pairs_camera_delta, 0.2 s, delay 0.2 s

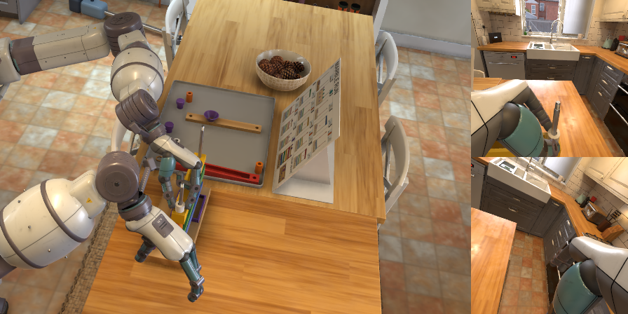R -140 240 1317, -12 75 66, 84 42 -33, 119, tips 21 -14 152, 30 130 154, 6 130 155. L -138 111 1585, -5 99 10, -99 -4 -10, 7, tips 22 -39 153, 24 -76 155, 9 -55 80. Base. Camera 1345, 12 -75 -65

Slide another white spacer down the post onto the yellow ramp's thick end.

R: position x=+0 y=+0 z=+0 rotation rx=+0.1 ry=+0.0 rz=-0.1 thumb thumb_x=+0 thumb_y=+0 thumb_z=+0 | L: position x=-1 y=+0 z=-1 grip=+3 thumb thumb_x=+0 thumb_y=+3 thumb_z=+0 index index_x=+0 index_y=-3 index_z=+0 middle middle_x=+0 middle_y=+0 middle_z=+1 | base forward=+0 left=+0 turn_left=+0.0
